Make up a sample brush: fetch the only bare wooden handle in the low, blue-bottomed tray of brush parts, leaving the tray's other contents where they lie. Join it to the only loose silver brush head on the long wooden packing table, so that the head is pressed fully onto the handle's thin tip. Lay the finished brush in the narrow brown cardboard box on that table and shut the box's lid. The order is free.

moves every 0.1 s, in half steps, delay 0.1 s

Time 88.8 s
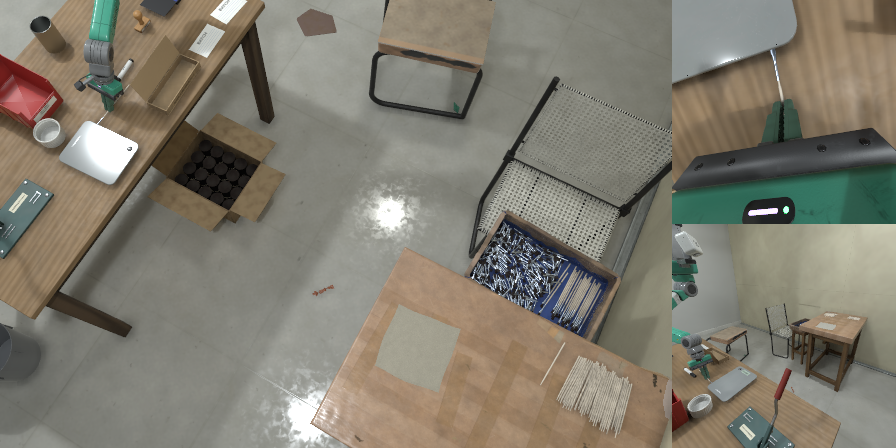C570 R296917503482594471414499550004e324840602

R497502493
hold
R498502496
hold
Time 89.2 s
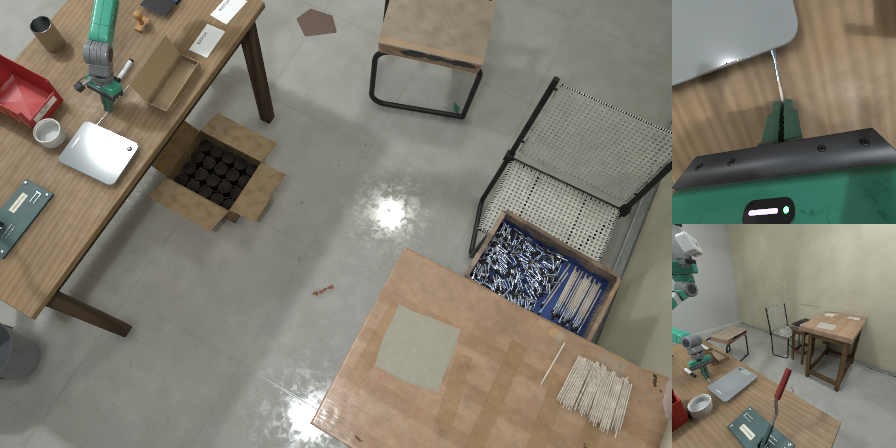C570 R296917502482594470414499550004e324840601

hold
R506500509
R511498519
R515494529
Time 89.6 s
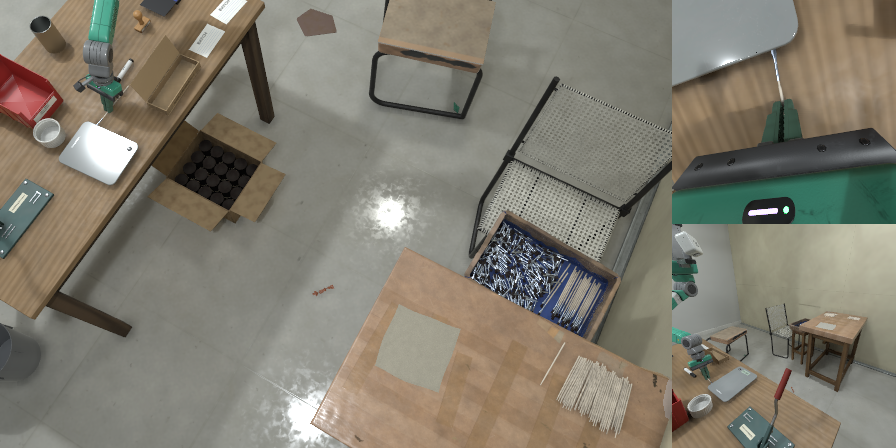C570 R297917503481594470414499550004e325840604

R516486527501502498500
R516470523502504494500
R517452521502506489500
R517444521505512482500
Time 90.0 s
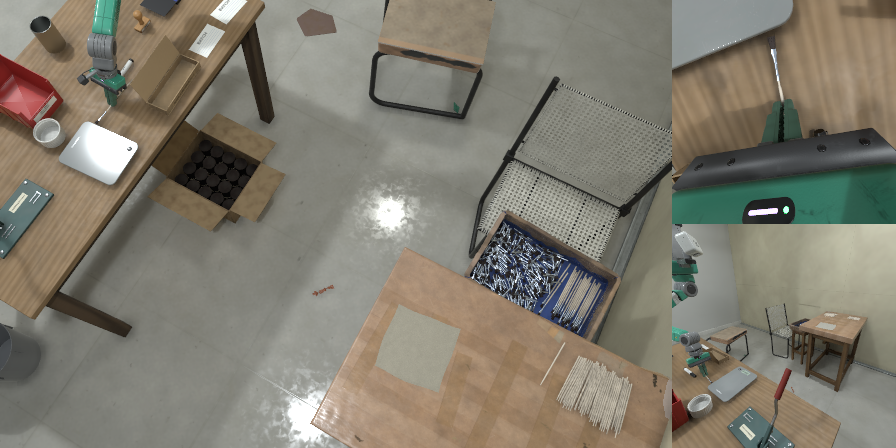C570 R300912508483594471415501552004e324838609

R521446523508518474500
R522460524508522469500
R520474525508522469500
R519484526509524468500
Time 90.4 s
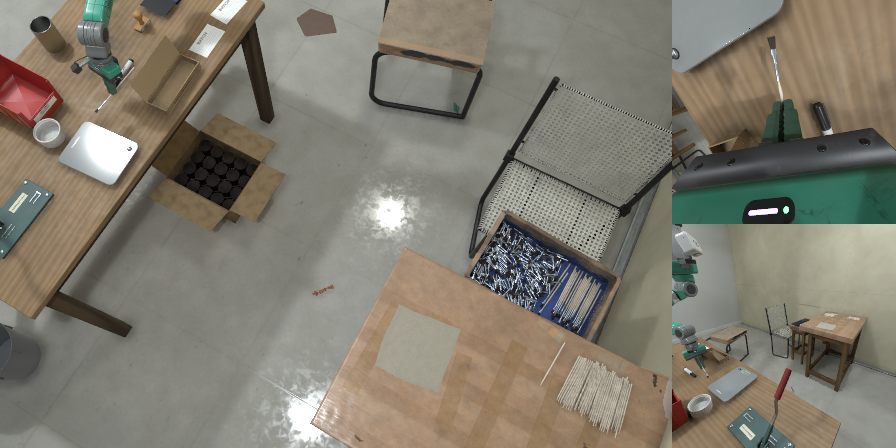C570 R304903513496597476423512563004e323835611

R517488525509524468500
R517488525507524467500
R517488525507524467500e501500506
R515488524508522469500
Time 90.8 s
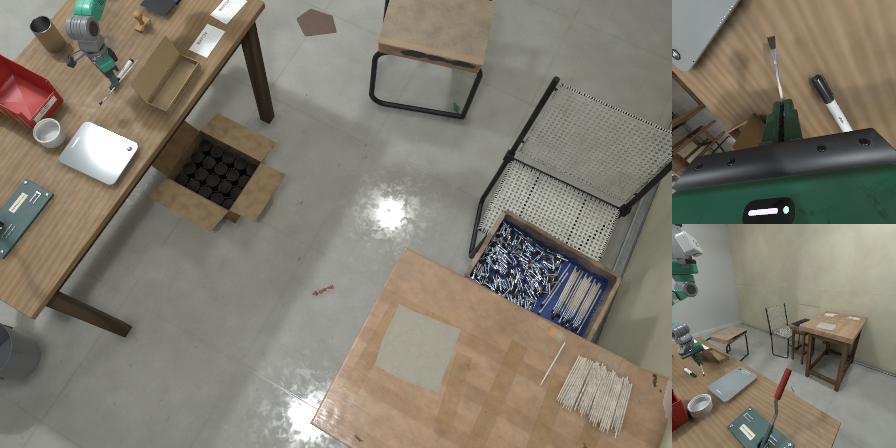C570 R308900518514597481439524575004e324835612

R515488524508522469500
R517488525508522469500
R517486525508522469500
R516486523508522469500
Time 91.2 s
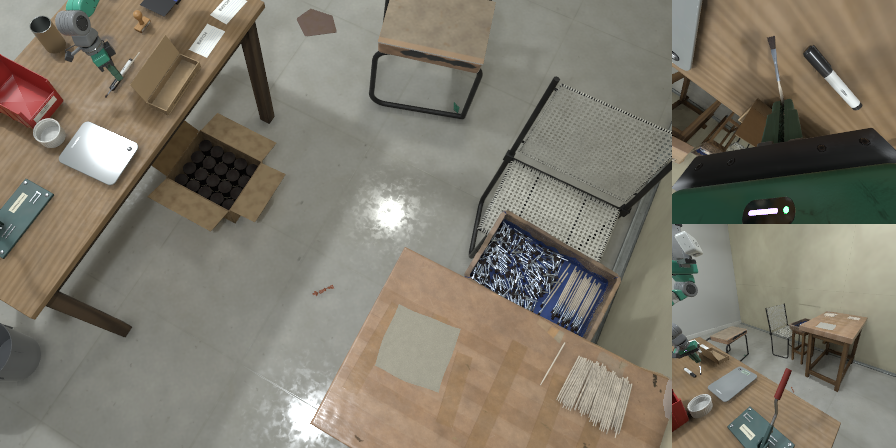C570 R311897523532593482458531585004e324837614

R516486523507522467500
R515488524506522468500
R514486523508522469500
R515486521508524469500e504506512
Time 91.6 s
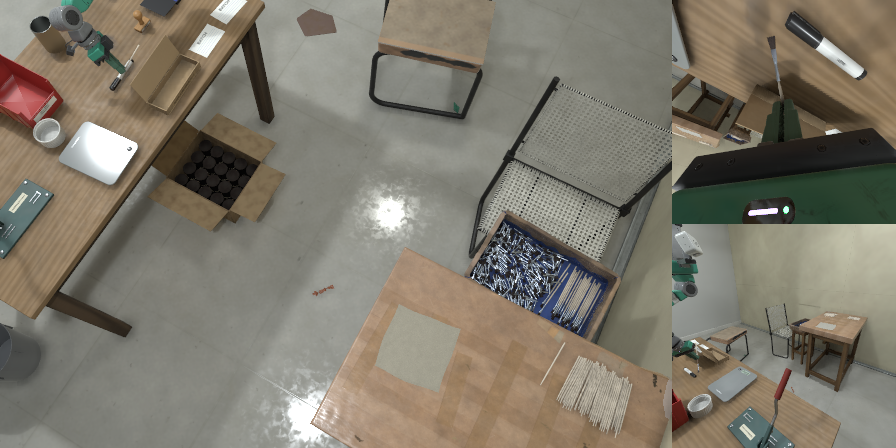C570 R314895528549585480479533592004e326839616

R515484521508524469500
R515486524508522469500
R515484521506522468500
R513484520506522468500
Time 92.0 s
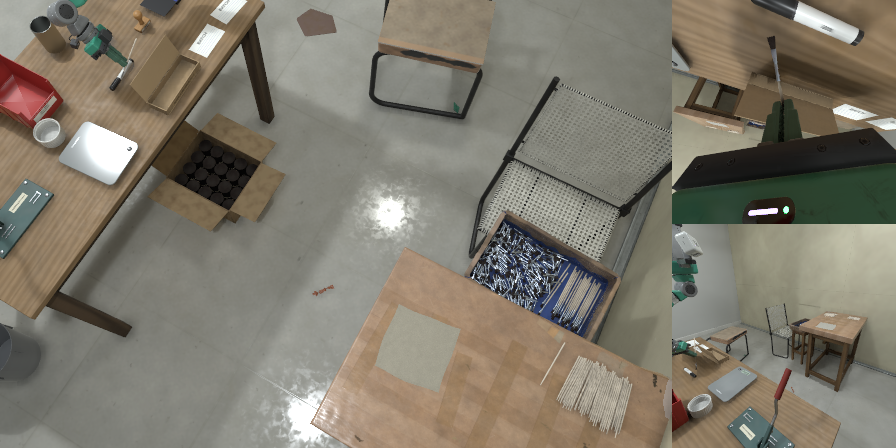C570 R317892533562574476502530596004e328841620

R515484521507522467500
R515486521509522468500
R513484520508522469500
R513484520508522469500e515514524
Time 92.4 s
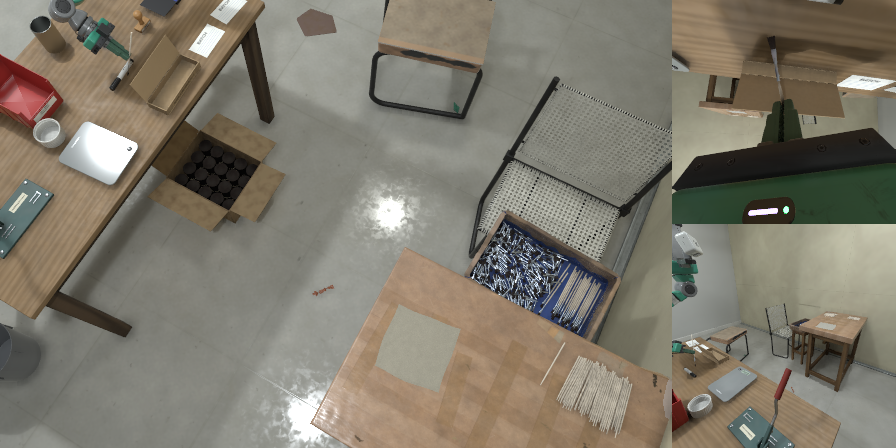C570 R320888537573561469523521595004e331845624

R512484522506522468500e517514525
R510488521506522468500e520516525
R508496517508522469500
R504520512506520473500
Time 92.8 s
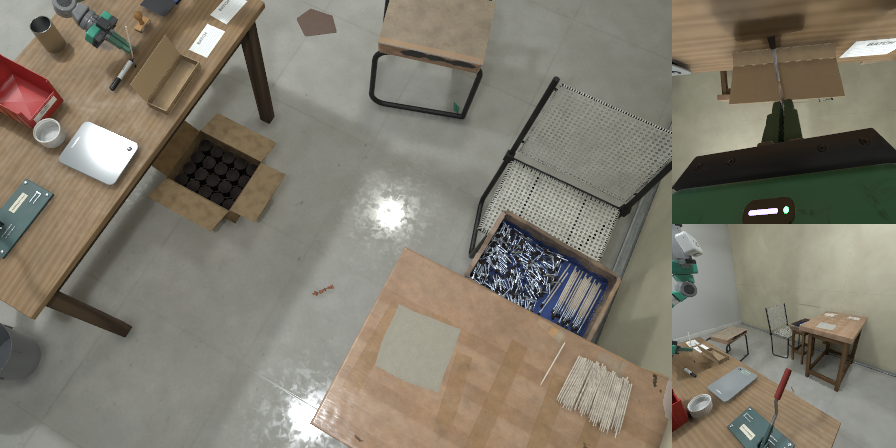C570 R322885541579546459542510590004e334849629

R499540509505516477500
R498544503504510486500
R498538499
R498522499500502500500
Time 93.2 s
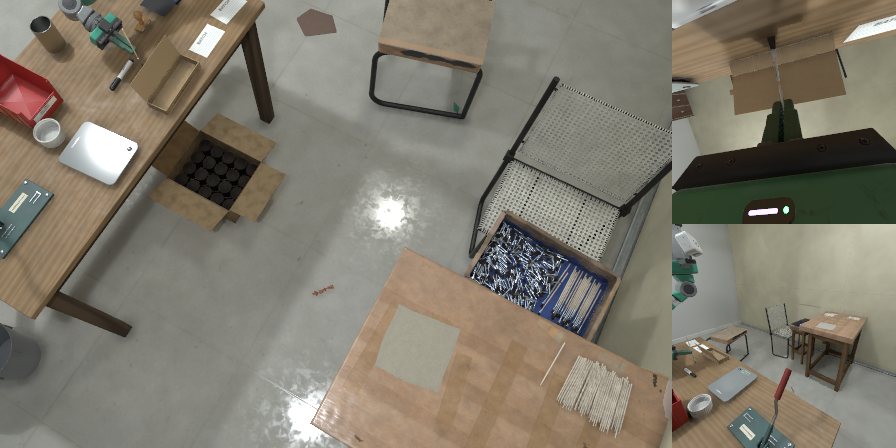C570 R322892543580536453551500586004e337854628

hold
R500502500
hold
hold
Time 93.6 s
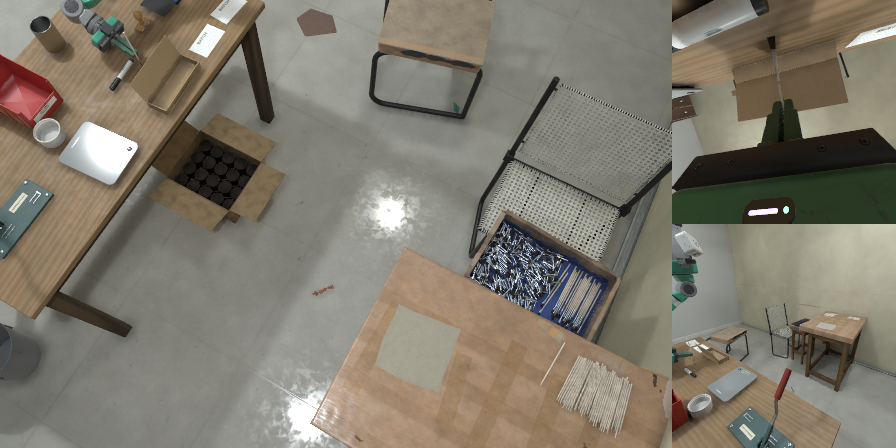C570 R322894543580536452551500586004e338854628

hold
R500502500
R500504500
R500504500
R500504500500498500500
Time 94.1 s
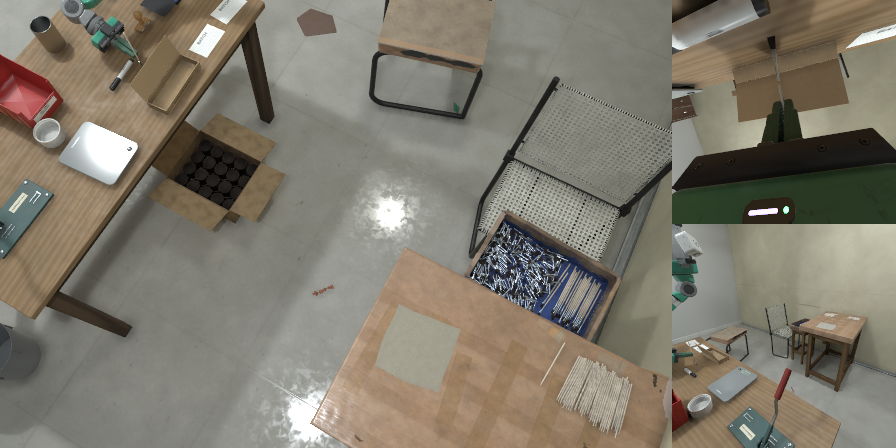C570 R322895543580536452551500586004e338855627

R500504500500484500500e479484474
R498502499500474500500
R497500498500492500500
R500502500502520501500
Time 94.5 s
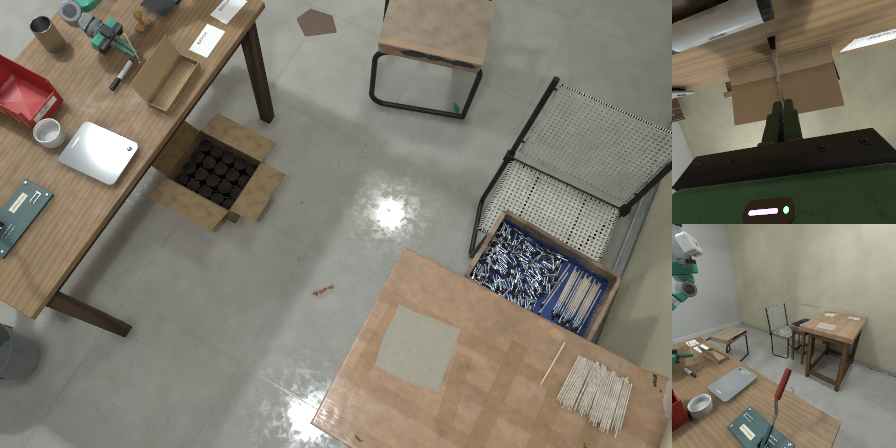C570 R322895542585536461542500591004e334852622

R506504506500538500500
R502502501500536500500
R498502499500510500500e509504515
R498502499500480500500e471482467
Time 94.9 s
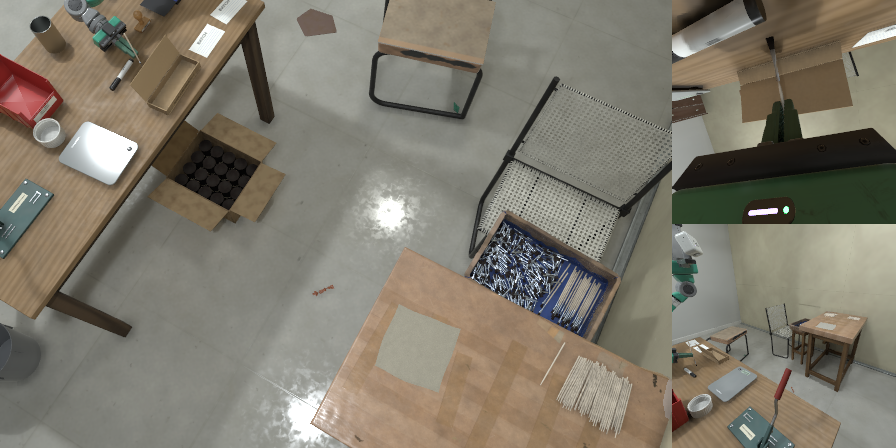C570 R322896543574537444560500580004e341856632

R498502496500464500500
R501502498500464500500
R503504499502490501500
R502504501502520501500
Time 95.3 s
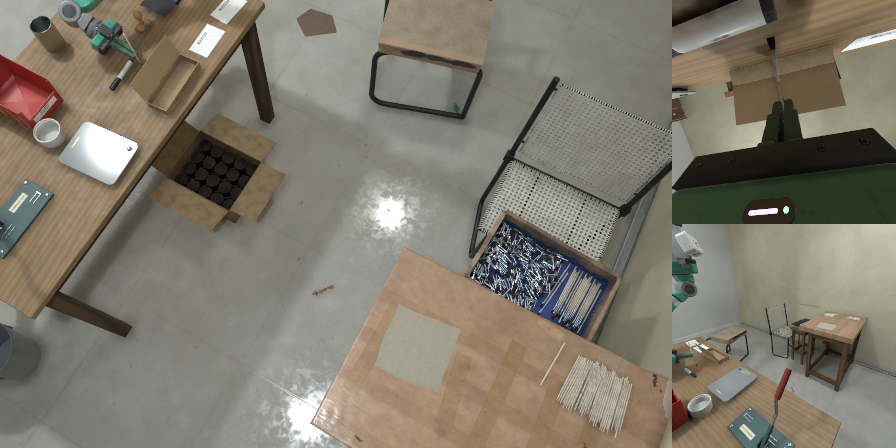C570 R322896542585536461542500591004e335853622

R501504506502536501500e539522564
R501504503500536500500
R500504500499510502500
R501504498499482502500
